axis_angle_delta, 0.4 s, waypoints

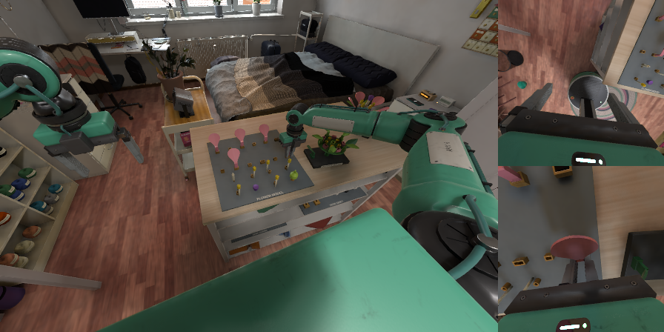R 587 -407 879, -5 0 -100, -7 -100 0, 14. L 502 192 1143, 0 0 -100, 0 -100 0, 110. Base. Camera 137 -19 1450, 60 -24 -76, -36 -93 1

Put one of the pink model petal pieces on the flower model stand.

right position: 0.1 0.0 1.2; rotation: 0.77 -0.57 0.30 0.1; gripper: 0.9
left position: 0.0 0.0 0.0; rotation: -0.92 0.39 -0.05 0.1
base: 0.0 0.0 0.0
